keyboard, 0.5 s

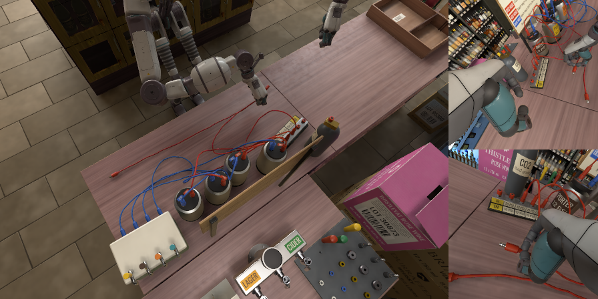R 230 1116 779, 13 99 6, 47 -1 -88, 0, tips 24 46 133, 28 64 135, 9 56 79. L 495 862 943, 0 100 0, 11 0 99, 11, tips 24 -36 133, 26 -80 135, 9 -55 93. Base. Camera 1184, 4 91 40, 100 -4 0

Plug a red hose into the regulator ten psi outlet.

R> d18 r59 s7 k11 q6 j4 L> x1
